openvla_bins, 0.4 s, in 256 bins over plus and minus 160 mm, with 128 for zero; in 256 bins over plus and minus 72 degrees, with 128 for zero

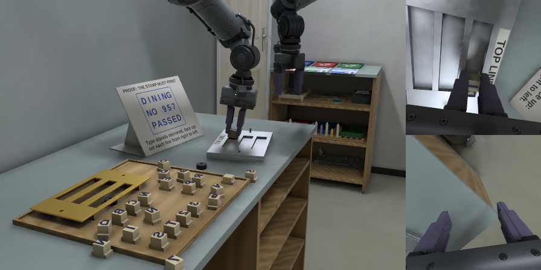R 288 -153 1488, 1 96 28, 87 -14 46, 74. L 88 -15 1261, -13 94 31, -96 -20 19, 20. Base. Camera 382, -1 -96 -28

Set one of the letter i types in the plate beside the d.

128 128 128 128 128 128 201 129 132 130 126 130 121 27 128 128 128
